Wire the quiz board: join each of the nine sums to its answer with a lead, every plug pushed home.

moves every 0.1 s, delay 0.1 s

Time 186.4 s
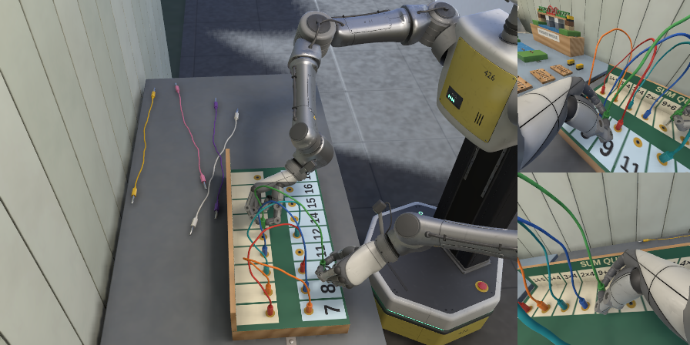C545 R503741441486571431402500520002t518538622i519563624m507548570r489546562e541668548 L538739408443571542560500580002t517463622i519438624m507452570r489454562e653670372

R502505501498500501500t500505498 Lt499495498
R501504501 Lt499495498
R501503502 Lt499496499
R501503502 Lt499496499
R501504502 Lt499495499
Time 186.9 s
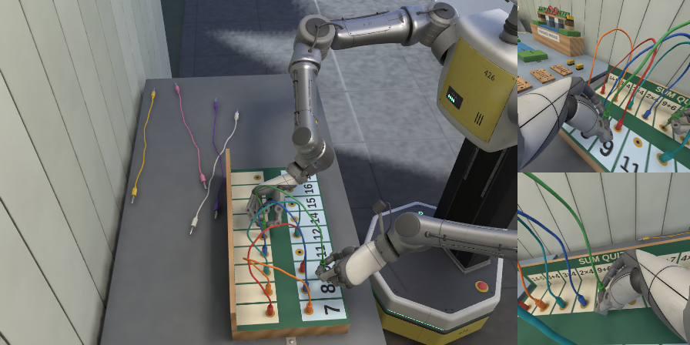C545 R504743441485569429402499520002t518537622i519562624m507548569r489546561e541670548 L538739408443571542560500580002t517463622i519438624m507452570r489454562e653670372

R501504501 Lt499495498
R500503501 Lt499495498
R500502501 Lt499495498
Lt499496499
Lt499496499
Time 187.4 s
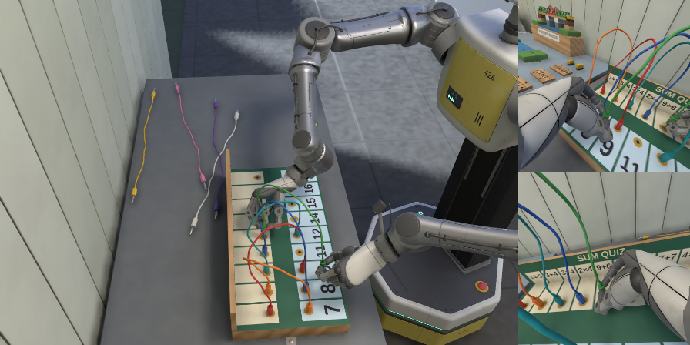C545 R504746441485569429402499520002t518537622i519562624m507548569r489546561e541672548 L538739408443571542560500580002t517463622i519438624m507452570r489454562e653670372

Lt499496499
Lt499495498
Lt499495498
Lt499495498
Lt499496499
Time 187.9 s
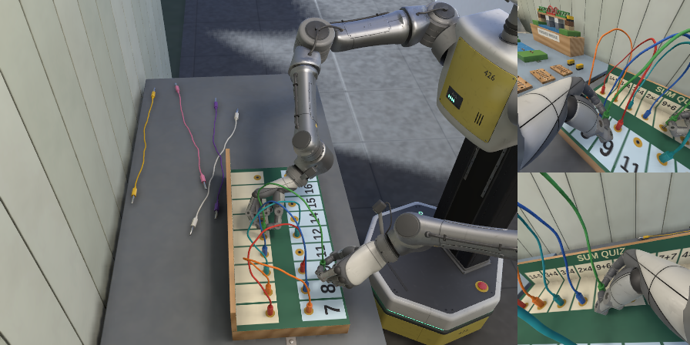C545 R504746441485569429402499521002t518537622i519562624m507548569r489546561e541672548 L538739408443571542560500580002t517463622i519438624m507452570r489454562e653670372

Lt499496499
Lt499496499
Lt499495498
Lt499495498
R501500501t500508498i501492497 Lt499495498
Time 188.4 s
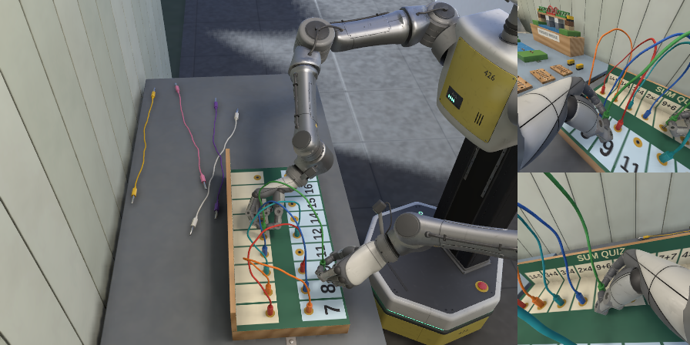C545 R504746441485569429402499521002t518537622i519562624m507548569r489546561e541672548 L538739408443571542560500580002t517463622i519438624m507452570r489454562e653670372

R501502501t500510497i501491496 Lt499496499
R500504502t500510497m500500499r500501499 Lt499496499
R499503502t500510497 Lt499496499
R500503501t501510497i502491496 Lt499495499
R502503500t500511496i502489495 L500499501t499495498
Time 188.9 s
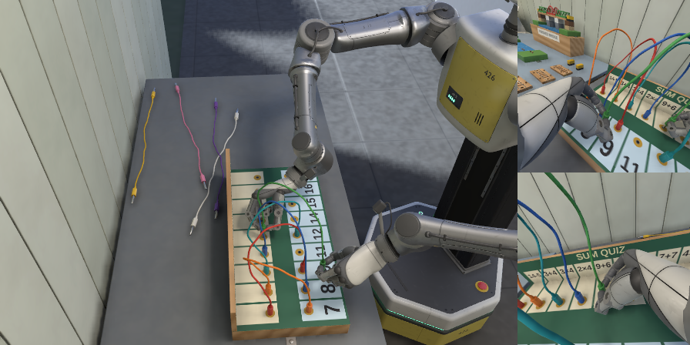C545 R503747441485569429402499520001t518538622i519562624m507548568r489547560e541673548 L538739408443571542559500580002t517463622i519438624m507452570r489454562e653670372

R502503501t501513495i503487494 Lt499495498
R501503501t501515494i503486492 Lt499495498
R500502501t501517493i503484491 Lt499496499
Rt502519493i502482490 Lt499496499
Rt502521491i501480488 Lt499496499
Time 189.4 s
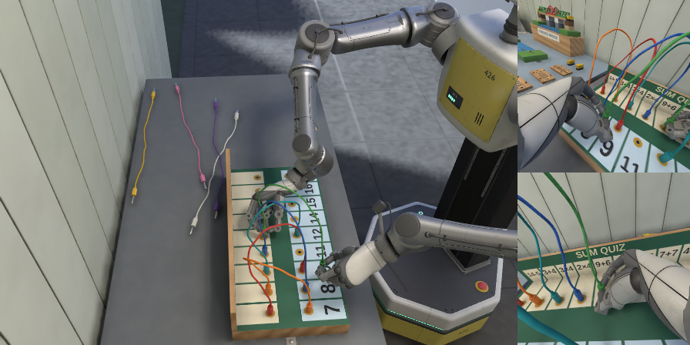C545 R504748441485569429402500520001t518538622i523562624m507548568r489547560e541674548 L538739408443571542560500580002t517463622i519438624m507452570r489454562e653670372

R500500501500500501500t502521491 Lt499495498
Rt502519492i504483491m500501499 Lt499495498
Rt502520491i504482490 Lt499495498
Rt502521491i504481489 Lt499496499
Rt502521491 Lt499496499
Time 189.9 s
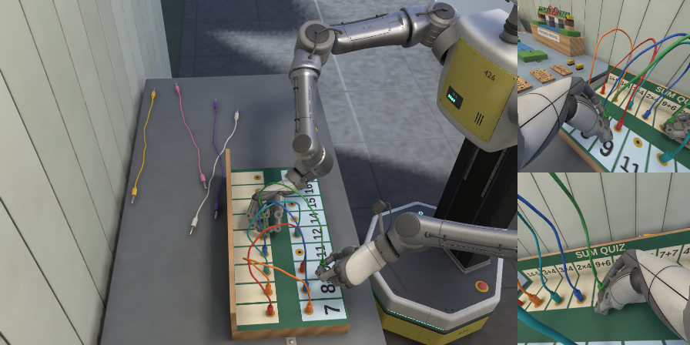C545 R504748441485569429402499521001t518538622i519561623m507549567r489547560e541674547 L538739408443571542560500580002t517463622i519438624m507452570r489454562e653670372

Rt503531484i506473481m500500501 Lt499496499
Rt505537478i508468474 Lt499496499
R500501501t505538477i508467473 Lt499495499
R500503500t505538477 Lt499495498
R500506500t505538477i508466473 Lt499495498
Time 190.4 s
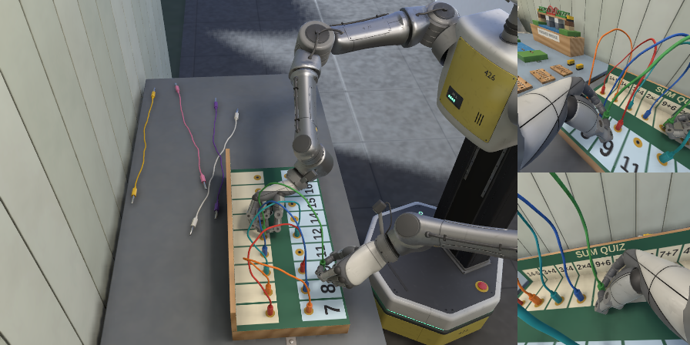C545 R504749441485569429402499520001t518538622i519562623m507549568r489547560e541674547 L538739408443571542559500580002t517463622i519438624m507452570r489454562e653670372

R500508500t505538478 Lt499495498
R500510500t505537478 Lt499496499
R499511500t505537478 Lt499496499
R499511499t505537477 Lt499496499
R500512499t505537478 Lt499496498
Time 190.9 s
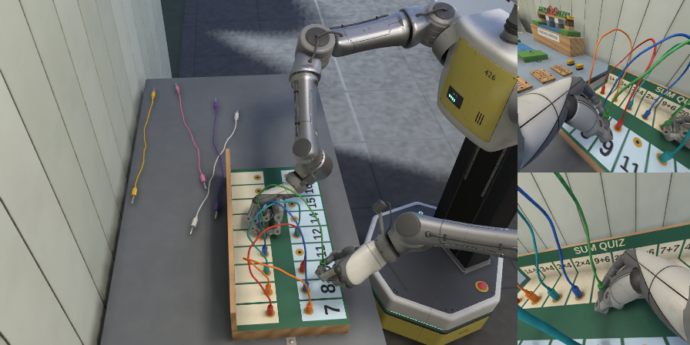C545 R504752441485569429402499520001t518539622i519563623m507549568r489547560e541677547 L538739408443571542560500580002t517463622i519438624m507452570r489454562e653670372

R499512499t505537478i508465472 Lt499495498
R499512499t505536479 Lt499495498
Rt505536479i508464473 Lt499495499
Rt505536480i508464474 Lt499496499
Rt505536480 Lt499496499
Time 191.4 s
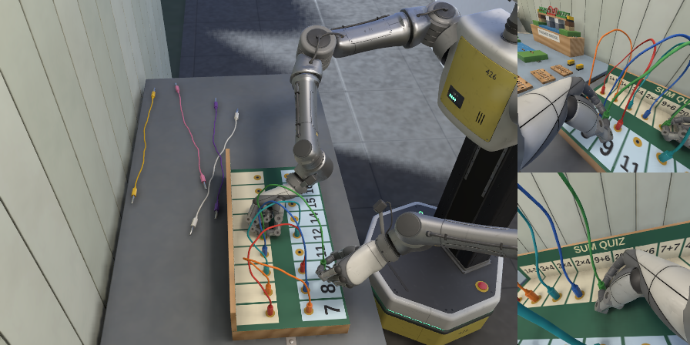C545 R504752441484569429402499521001t518539621i519564622m507549568r489547560e541677546 L538739408443571542559500580002t517463622i519438624m507452570r489454562e653670372

R499508500t502520492i503479490 L503499501t499495498
R500503501t500499500i500499500 L509499501500500499500t499495498
R501501501i500501500 L517498502500500497500t499495499
R502500501 L525495503500500495500t499496499
R503497504t500499500i500502500 L532487506500500492500t499495499
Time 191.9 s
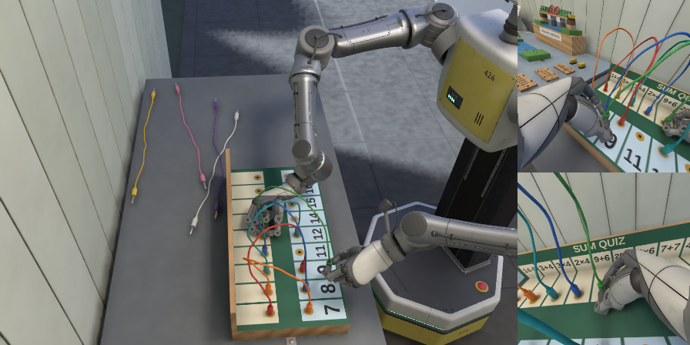C545 R504753441485569430402499520003t518538621i520565623m507549568r489547560e541677547 L545739408446573542559497581002t517463622i519438624m507452570r489454562e658668371

R503494510 L535477509500499488500t499494498i501506497
R504491517t499496500i499503500 L528468511500498485500t499493498i501507497m500499499r500500499
R504488523m500499503r500499503 L515461512501497483500t499492497m500499498
R502483529500498500500t499496501i499503501m500499506r500499505 L505455513501497482500t499491497i501508496r500500498
R500476534500497500500t499497501i499502501m500500506r500499506 L499451514500497482500t499490497i502509496
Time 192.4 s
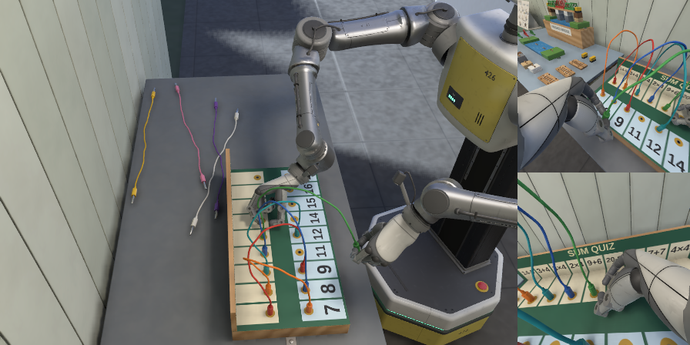C545 R505747450485569429402499520008t517534621i519568623m507548571r489546563e539672557 L557722413465585540552482583002t517463622i519439623m507451568r489454561e662653372

R498473539500496499500m500500507r500499506e496473539 L497449514500497485500t499490497e476475511
R496476543501494499500m499499506r500499505e498474543 L498448515499497489500t499490497r500499500
R495483546501494499500t500499500i500501500r500498504e500481545 L499448517499496493500t499490496
R495491549500494499500e503485548 L498450521498496496500t499490496
R494497550500494500500m500500501 L497458529498496498500t499490496
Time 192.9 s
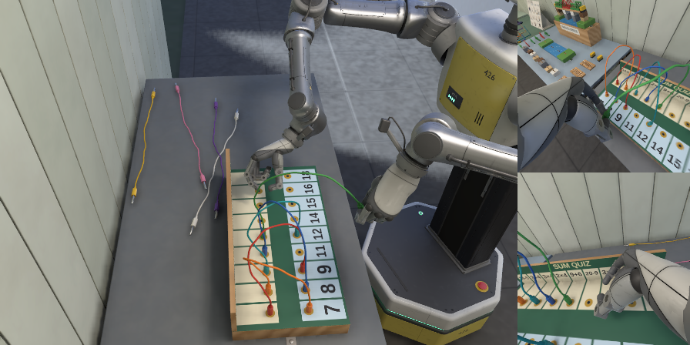C545 R504737474492570429401500510011t517531622i518570624m506547579r489544571e539660581 L557695420478590536542475587001t518463622i520439624m507451568r489453560e653640378

R493499550501494500500m500500501r500500501 L496469541498496499500t499491497
R494501547501495499500 L495481549497495500500t499491497
R494502543501495499500 L495491552497496500500t499491497
R496501536500495499500e509493527 L496500552498496501500t499490496e458486526
R497500529500497500500e507494519 L497509550498495502500t499490496
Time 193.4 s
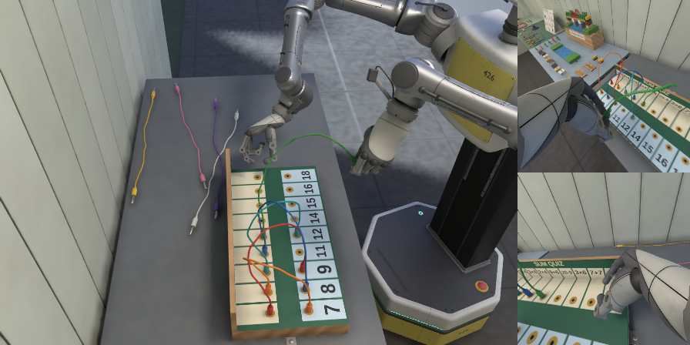C545 R501738498500570429400500501011t517531622i518570624m506547580r489544571e544656604 L555687445475592530534479592001t518463622i520439624m507451568r489453560e634631389

R498500522501498500500e506497516 L498521545498495504500t499491497
R499500515501498500500 L499533537498496507500t498495498i500506497
R499499510 L500541528498496509500t499496499i500504498r500501500
R500499506e501505505 L502546519498495510500t498496499m500500501r500501501
R501499503 L503549514498495511500t499495498m500500502
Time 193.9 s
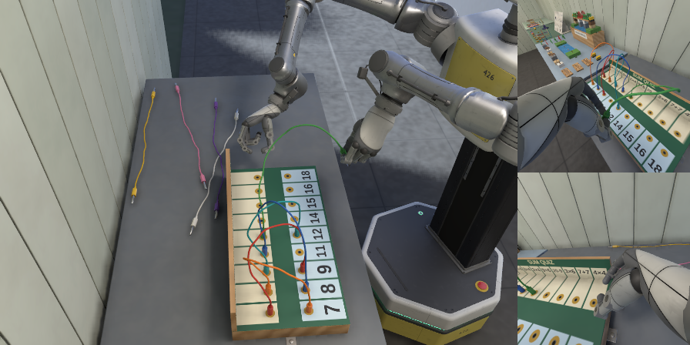C545 R500738506501571430400500498011t517531622i518570624m506547580r489544571e547656611 L553705464460589523528487595002t517463622i519438624m507451568r489454561e614634402

L503550513498496511500t499494498i501505498
L500549512498496511500t499493497i501506497m499500500
L496549511498496511500t499492498i501507497r500500499
L486544509498496511500t499491497i501508496m500500498
L473537507499496511500t499490497i502509496
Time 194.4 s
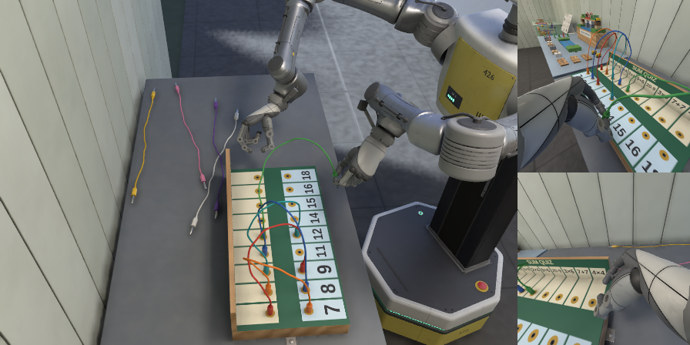C545 R500738506501571429400500498011t517531622i518570624m506547580r489544571e547656611 L549732470441579517523496597001t517463622i519439623m507451569r489454561e597653414

L465526503499497509500t499490496r500499500
L463514499499499507500t499490496i502510495
L466504497499500505500t499490497
L472500496500500503500t499490497
L478499496500500502500t499490497i501509496
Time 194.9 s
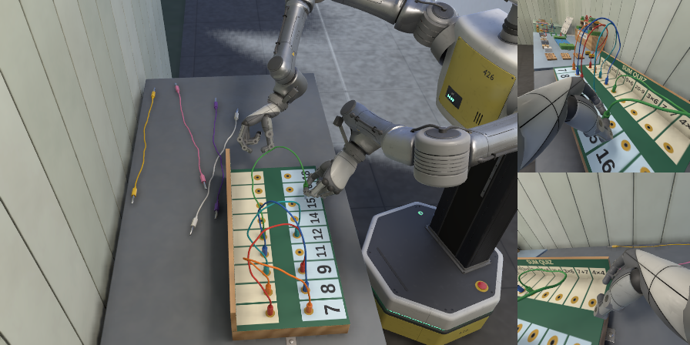C545 R500738506501571429400500498011t517531622i518570624m506547580r489544571e547656611 L531740471432572514520500598001t517463622i519439623m507452568r489453561e592662420

L484498497t499490497
L490498498500500501500t499491497i501508497
L494498498t499493497i502507497r500500499
L497499499500500501500t498496498i501504498
Lt499496498m500500501r500501501
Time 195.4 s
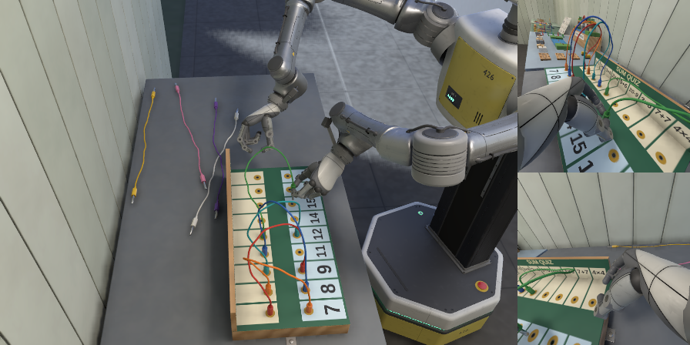C545 R500738506501571429400500498011t517531622i518570624m506547580r489544571e547656611 L524740470431571514521500598002t517463622i520439624m507452568r489453560e591663421

L501499499t498495498m500500502
Lt498495498
Lt498495498r500500501
Lt499495498
Lt498495498
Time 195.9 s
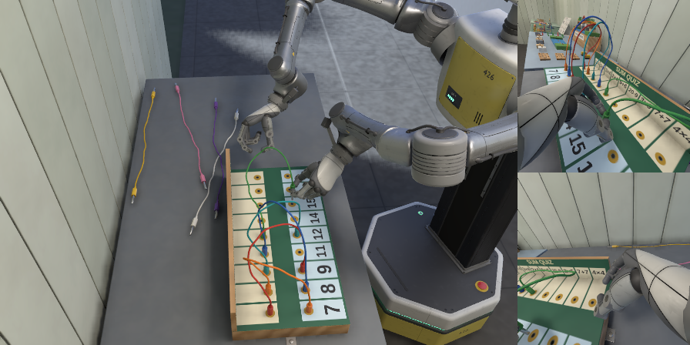C545 R500738506501571429400500498011t517531622i518570624m506547580r489544571e547656611 L524740470431571514521500598002t517463622i519439624m507452570r489454562e591663421

Lt498495499
Lt498495499m500501501
Lt498495499
Lt499495498
R502499498 L502499498t499495498
Lt499495498
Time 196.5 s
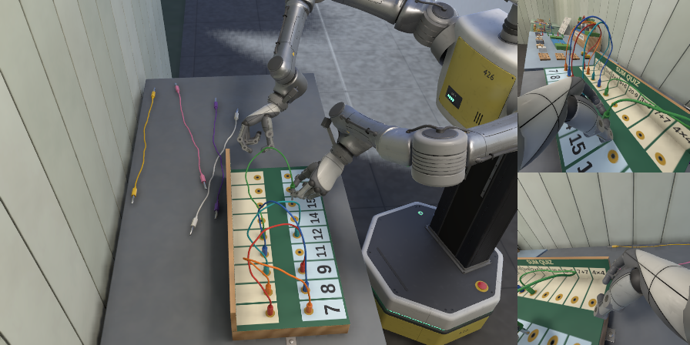C545 R500738506501571429400500498011t517531622i518570624m506547580r489544571e547656611 L524740470431571514521500598001t517463622i519439624m507453570r489454562e591663421

Lt498495498
R502499499 L501499499t498495498
Lt498495498
Lt499494499i501505498
L502501499501500501500t499494499m500499499
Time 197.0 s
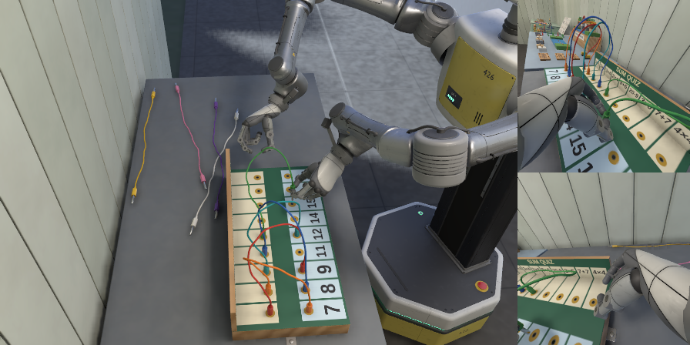C545 R500738506501571429400500498011t517531622i518570624m506547580r489544571e547656611 L524740470431571514521500598001t517463622i519439624m507453570r489454562e591663420

L502504499502500503500t499494499
L502506499503500504500t498494498
L503506499503500503500t498494498m500500499r500500499
L502504499502500502500t498494498
L502503499t498494498
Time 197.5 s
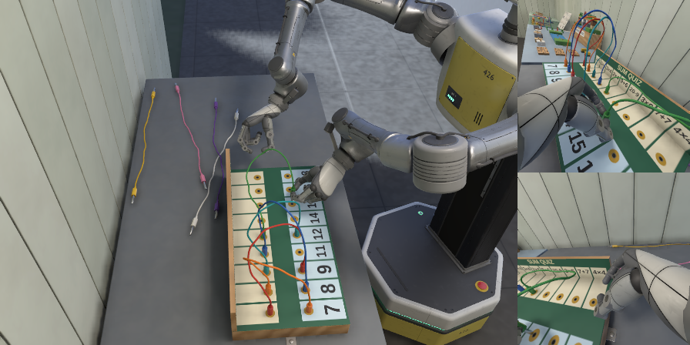C545 R500738506501571429400500498011t517531622i518570624m506547580r489544571e547656611 L525743469428567517521497598002t517463623i520438624m507452569r489454561e592666419

L501503499t498494498
L501504499t498494498
L501504500t498494498
L501504500t498494498
Lt498494498
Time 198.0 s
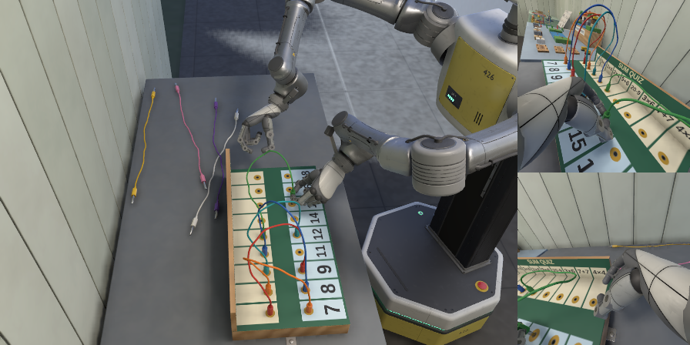C545 R500738506501571429400500498011t517531622i518570624m506547580r489544571e547656611 L525745469428567517520497598002t517463623i519438624m507452569r489454561e592668419

L502500499t499494498
Lt499494498
Lt499494498
Lt499494498
Lt499494498
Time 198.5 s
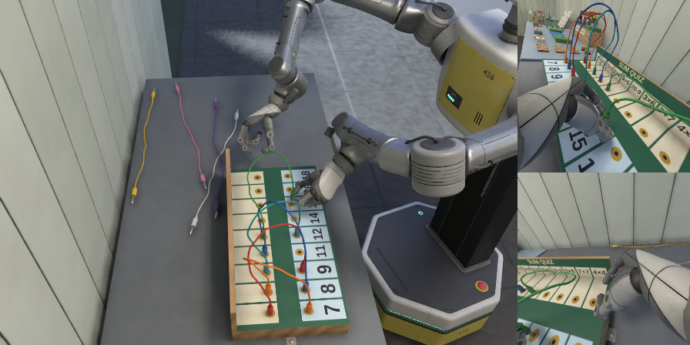C545 R500738506501571429400500498011t517531622i518570624m506547580r489544571e547656611 L525746469428567517521497598002t517463622i519438624m507452569r489454561e592668419

L501499500t499494498
R501499500 L501499500500499500500t499494498
R500498503 L501500500500494500500t499491497i501509496
R499497508 L501501501500487500500t499490496i501510495
R497497512 L501502502500483501500t499490496m500500499
R496497515 L502502502500482500500t499489496e487506527
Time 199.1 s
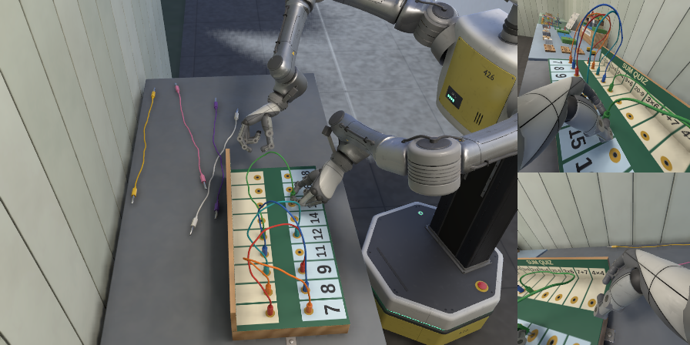C545 R499738508501571429400500498011t517531622i518570624m506547580r489544571e548655613 L525746469426567508508497600001t517463622i519439624m507452569r489454561e589671425

R496496516 L502502501500482500500t499489496i502510495r500499499e486500531
R496496516 L501502500499482500500t499486495i502512494e488499531
R496496514500499500500 L500502501499483500500t500484494i503514493e490502529
R496496513 L500503502500483500500t500482493i503516492e490503530
R497497511500500500500 L500503501500482500500t500480492i503518490e492501530
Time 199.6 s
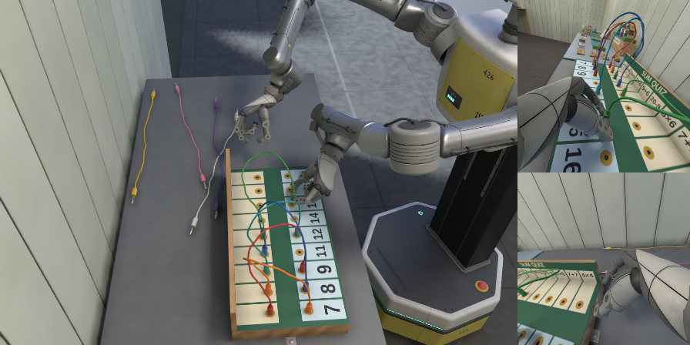C545 R497736517502571429400500497011t517531622i518570624m506547580r489544571e551652618 L525747470427566483475497597001t517463622i520439623m507452568r489453560e583670440

R498497508 L500503500500482500500t501478491i502519489
R500499505 L500503500500482500500t501478490i501518489e494510523
R501499502 L500504499500483499500t501478490e494506525
R501499501 L500502499500489500500t501477490e497503518
L500501499500496500500t501477490
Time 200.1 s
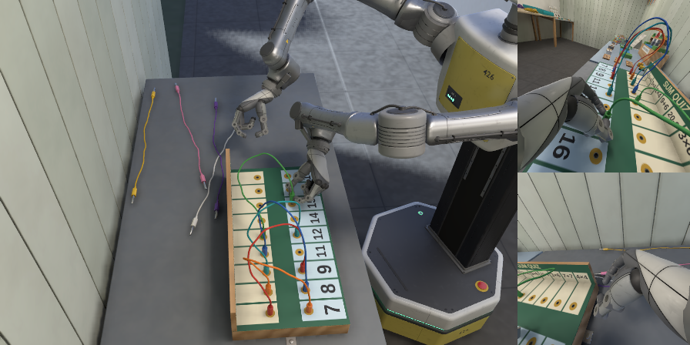C545 R496736521502571429400500498011t517531622i518570624m506547580r489544571e552651620 L525748470437567461445497583001t517463622i519440623m507452568r489453560e581672452

Lt501477490
Lt501477490
Lt501477490
Lt501480492i503516492
L501501499t500492497i501507497
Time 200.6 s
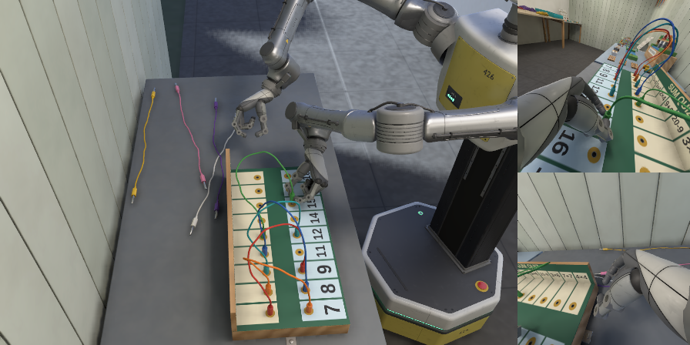C545 R496736521502571429400500498011t517531622i518570624m506547580r489544571e552651620 L525748470438567459443497582001t517463623i519440623m507452568r489453560e581672453

L501501499500501500500t500501500i500500501
L501500498500507500500i500499500
L501499497500514499500t500501500
L500498497500518499500t500501500i500499499
L500497497500519499500t500502500i500498500
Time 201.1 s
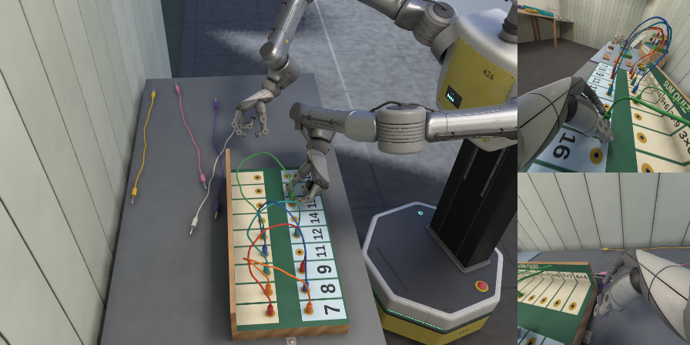C545 R496736521502571429400500498011t517531622i518570624m506547580r489544571e552651620 L525748469433567468455498589003t517465623i519439623m507452568r489453560e581668448

L500497498500519499500t499506500i499492500m500501502r500501502
L500498498500519499500t499507500i499490500m500501506r501503506
L501498498500519499500t500504500i499493500m500502508r501503507
L501498498500518499500t500499499i499498500m500501508r500502507
L501498498500518499500m499500506r500501505
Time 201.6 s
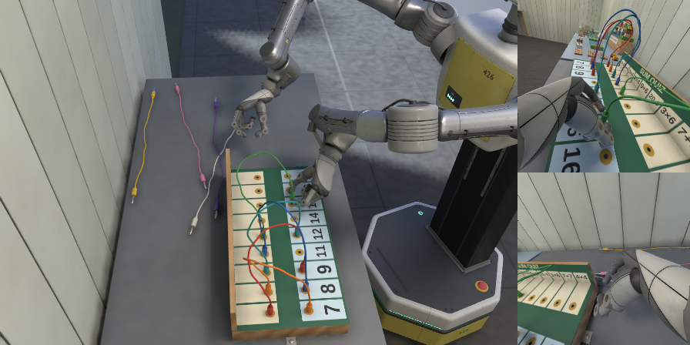C545 R496736521502571429400500498011t517531622i518570624m506547580r489544571e552651620 L524748470427568494490499600014t516471623i518429623m507454575r489456566e584660439

L501499498500519499500t500498500r500500504
L501499498499519499500
L502499498499519499500m500499501
L502499498500519499500
L501499498500518499500
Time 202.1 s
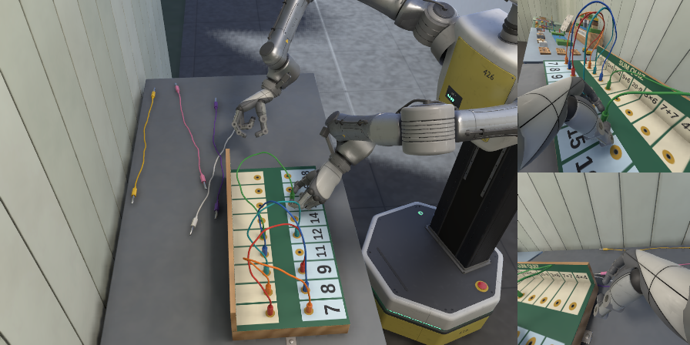C545 R496736521502571429400500498011t517531622i518570624m506547580r489544571e552651620 L524748470431570519526500597012t516469622i518429623m506453579r489456571e589654430

L501499497499518499500m500500501
L501498498499518500500
L501498498500513500500
hold
hold
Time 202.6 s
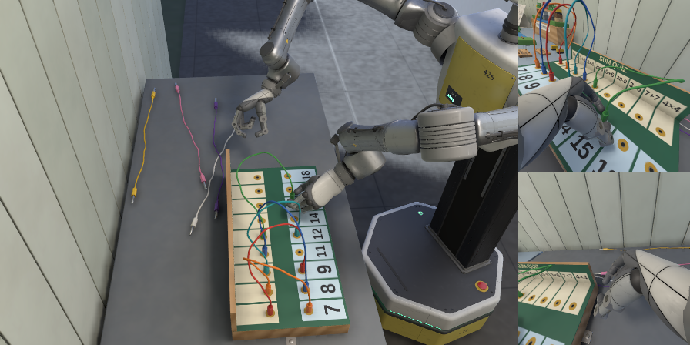C545 R496736521502571429400500498011t517531622i518570624m506547580r489544571e552651620 L524747470440571537552500585011t516469622i518429623m507453580r489456571e593650422

hold
Lt500499500
Lt501495500i501504500
hold
Lt501495500i501505500
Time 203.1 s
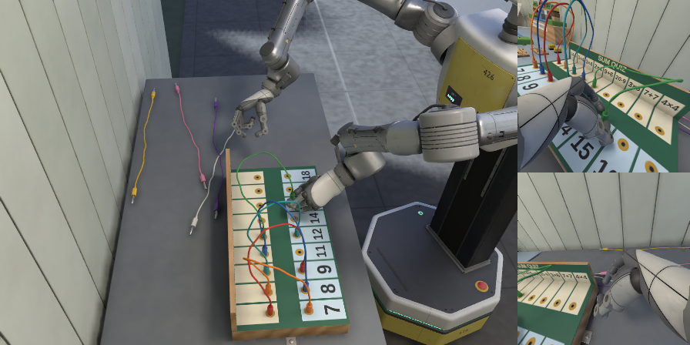C545 R496736521502571429400500498011t517531622i518570624m506547580r489544571e552651620 L524747470440571537552500585007t517466622i519432624m507453580r489456571e593650422

Lt501495500i500505500
Lt501495500i500505500
Lt500499500i500505500
Lt501495498i501504498
Lt502480491i504518489m500500498r500500498
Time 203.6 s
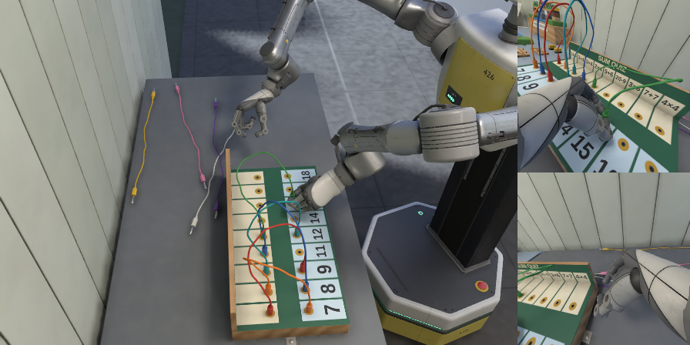C545 R496736521502571429400500498011t517531622i518570624m506547580r489544571e552651620 L524747470440571537552500585002t517463623i519436624m507453580r489456571e593650422

Lt505467482i507529479m500500496r500500497
Lt505462477i508533474r500500497
Lt505462477i508532475m500500497r500500497
Lt505462477i508533475m500500497r500500497
L500500499500494501500t505462477i508533474m500500497r500500497
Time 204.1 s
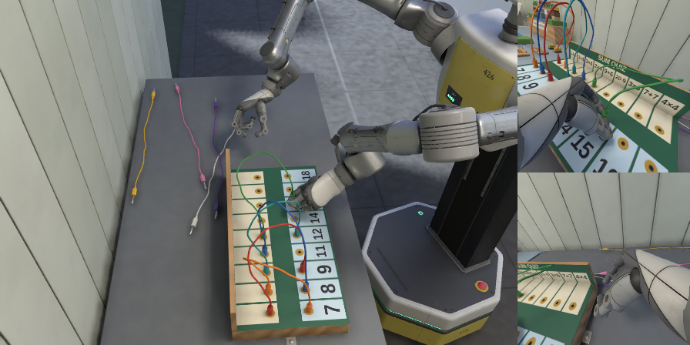C545 R496736521502571429400500498011t517531622i518570624m506547580r489544571e552651620 L524748470440571537552500585000t518461622i519437623m507453575r489456567e593650422

L500500500499486501500t505462476m500500497r500500497
L500501500499482500500t505462476m500500497r500499497e488510520
L500502500500481500500t505462477m500500497r500499497
L500503500500481500500t505463477m500500497r500499497
L500504499499481500500t505463476m500499497r500499498
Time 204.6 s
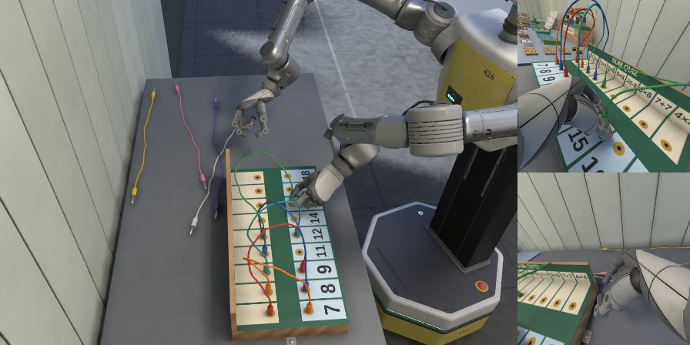C545 R496736521502571429400500498011t517531622i518570624m506547580r489544571e552651620 L524748470432571517524499597000t518460622i519437623m507453570r489455562e588655431

L500504499499481500500t505463476
L500505500499481500500t505463477r500498499
L500505499499481500500t505463477m500499499
L500506499500481500500t505463477
L500506499500481500500t505463477
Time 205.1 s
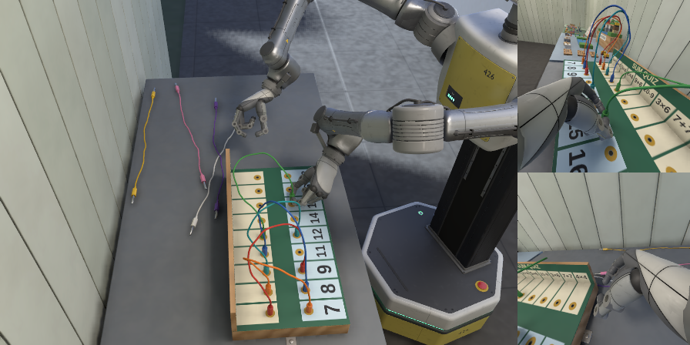C545 R496736521502571429400500498011t517531622i518570624m506547580r489544571e552651620 L524748470430571492489500599000t518460622i519436623m507451568r489453560e584662441

L500507499499482500500t505463477i508534475
L499506499499482500500t505463477
L499506499500481500500t505463477
L499506498500481500500t505463477
L499506498500482500500t505463477
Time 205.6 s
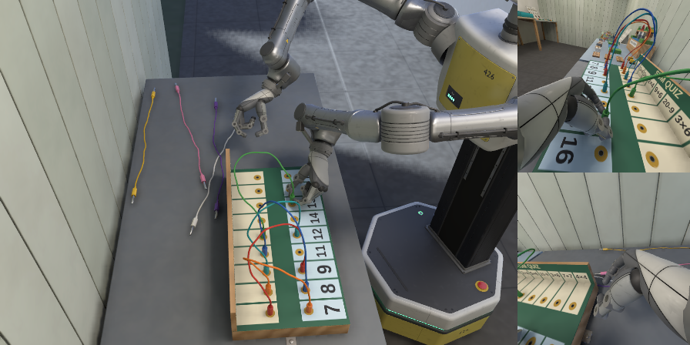C545 R496736521502571429400500498011t517531622i518570624m506547580r489544571e552651620 L524750470437571469456500590000t518460622i519437622m507451568r489453560e581670450

L500508498499488500500t505462477
L500509497499495500500t505463477
L500511496t505463477
L500512496t505463477
L500512496t505462477
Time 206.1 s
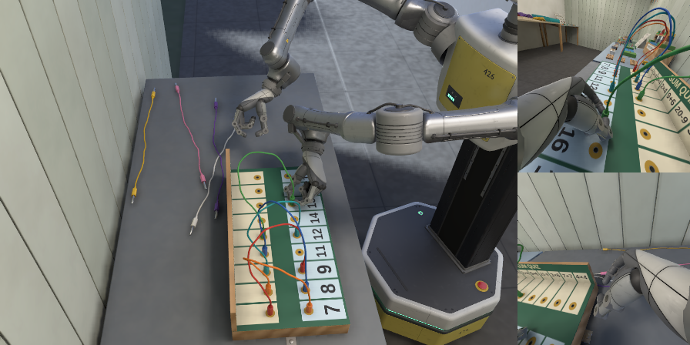C545 R496735521502571429400500498011t517531622i518570624m506547580r489544571e552651620 L524752470440570461446500584000t518460622i519436622m507451568r489453560e580674454

L500512496t505463478
Lt505463478
Lt505463478
Lt505463478
Lt505463478
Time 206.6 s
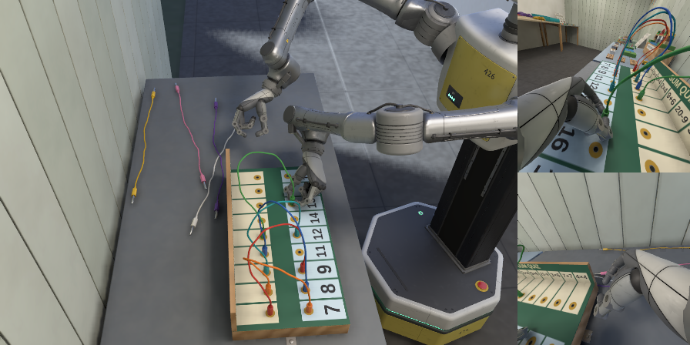C545 R496736521502571429400500498011t517531622i518570624m506547580r489544571e552651620 L524752470440570461446500584000t518460621i519436622m507451568r489453560e580675454

Lt505463478
Lt504468483i506530481
R500499498 L501506497t501486495i502514494
R500498498 L501502499t500501500i500500501
R501496499 L501500499i500499500
R502493500 Lt500501500i500498500
R502492501 L505499502
R502491500 L510498506t500501500i500497500
